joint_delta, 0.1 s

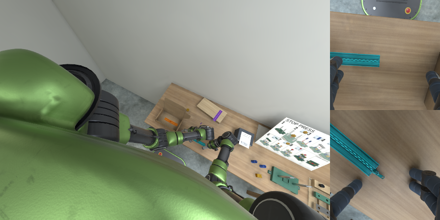R joints 9 -3 78 23 -108 36, 372 -227 16, 1 0 -100, 72 -69 1, 74, tips 0 -45 146, 12 46 147, -12 46 147. L joints -50 15 62 -28 -108 -43, 378 -55 50, 0 3 -100, 4 100 3, 126, tips 0 75 145, 12 -74 147, -12 -74 147. Torso joints 796. Base. Camera 88 29 980, 38 21 -90, 48 -88 0

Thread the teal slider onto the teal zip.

R519494508517510541506t500497500i500503500m500503500 L492515472506507514500t500500500i500500500m500500500 B500500500
